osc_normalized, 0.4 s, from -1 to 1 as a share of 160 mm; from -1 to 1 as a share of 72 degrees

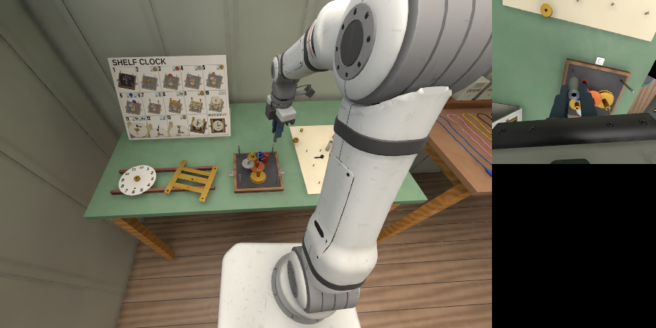R 506 45 143, 0 -1 -100, -94 -35 0, 16. Camera -3 151 625, 61 0 -80, 0 -100 0

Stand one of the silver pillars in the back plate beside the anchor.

[-0.007, 0.022, -0.041, 0.003, 0.000, 0.001, 1.00]
